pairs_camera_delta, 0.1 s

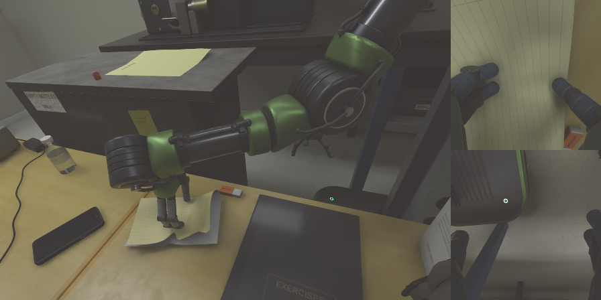R 365 14 950, 25 75 61, -88 -9 47, 126, tips 0 -75 146, 12 74 147, -12 74 147. L -110 148 559, 13 77 62, 20 -63 75, 59, tips 0 39 145, 12 -38 147, -12 -37 147. Camera 1219, -13 -79 -60

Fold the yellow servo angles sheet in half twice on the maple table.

R: position x=+0 y=+0 z=+0 | L: position x=+0 y=+2 z=+1 rotation rx=-1.6 ry=-0.2 rz=+0.6 grip=+4 thumb thumb_x=+0 thumb_y=+1 thumb_z=+0 index index_x=+0 index_y=-1 index_z=+0 middle middle_x=+0 middle_y=-4 middle_z=+0
